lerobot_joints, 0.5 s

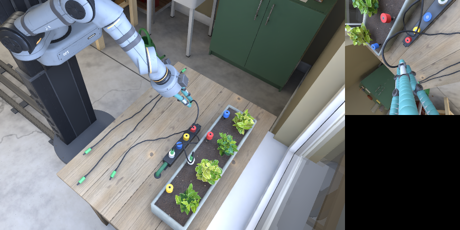R joints 59 -83 50 94 60 19 -33, 609 156 158, 32 42 -85, -5 -89 -46, 15. Torso joints 840. Base. Camera 907 -414 973, -31 48 -82, 80 60 5
{"j1.pos": 58.7, "j2.pos": -82.7, "j3.pos": 49.6, "j4.pos": 94.3, "j5.pos": 59.7, "j6.pos": 18.8, "j7.pos": -32.8, "grip.pos": 12, "t1.pos": 839.6, "forward.pos": 0.0, "left.pos": 0.0, "turn_left.pos": 0.0}

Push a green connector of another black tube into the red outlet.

{"j1.pos": 80.6, "j2.pos": -99.0, "j3.pos": 68.2, "j4.pos": 69.5, "j5.pos": 64.9, "j6.pos": 20.9, "j7.pos": -64.4, "grip.pos": 0, "t1.pos": 839.7, "forward.pos": 0.0, "left.pos": 0.0, "turn_left.pos": 0.0}
